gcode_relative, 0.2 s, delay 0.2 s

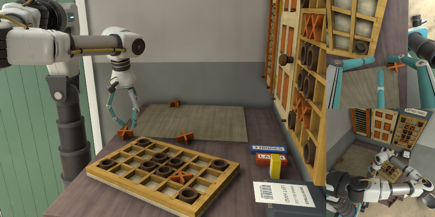R 334 -211 95, 0 20 -98, -72 68 14, 34, tips 0 -24 200, 21 12 199, -20 12 200. Base. Camera 599 -1120 458, -15 93 -32, 99 14 -4

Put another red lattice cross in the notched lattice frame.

G91 G1 X-4.9 Y8.3 Z-14.3 A0.3 B0.5 C-0.2 S34.4
